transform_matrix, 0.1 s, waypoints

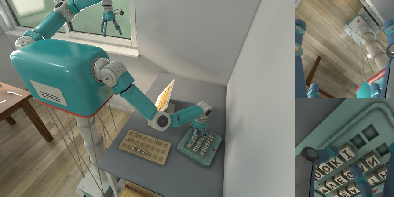R 226 -706 65, -2 0 -100, -18 -98 0, 28, tips 0 -21 124, 91 0 113, 0 21 123, -94 0 110. L 419 -16 568, 0 0 -100, 0 -100 0, 126, tips 0 73 123, 73 0 123, 0 -73 123, -73 0 123. Base. Camera -476 -656 894, 70 30 -65, 39 -92 0
right matrix: 0.983 -0.185 -0.022 0.226 -0.185 -0.983 0.002 -0.706 -0.022 0.002 -1.000 0.065; gripper: 0.028; thumb: 0.000 -0.021 0.124; index: 0.091 0.000 0.113; middle: 0.000 0.021 0.123; ring: -0.094 0.000 0.110
left matrix: 1.000 0.001 0.002 0.419 0.001 -1.000 -0.002 -0.016 0.002 0.002 -1.000 0.568; gripper: 0.126; thumb: 0.000 0.073 0.123; index: 0.073 0.000 0.123; middle: 0.000 -0.073 0.123; ring: -0.073 0.000 0.123
base: 0.000 0.000 0.000

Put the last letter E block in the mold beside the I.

right matrix: 0.998 0.053 -0.022 0.211 0.053 -0.999 0.003 -0.683 -0.022 -0.004 -1.000 0.076; thumb: 0.000 -0.020 0.124; index: 0.094 0.000 0.110; middle: 0.000 0.022 0.124; ring: -0.095 0.000 0.109
left matrix: 1.000 0.001 -0.001 0.419 0.001 -1.000 -0.003 -0.016 -0.001 0.003 -1.000 0.568
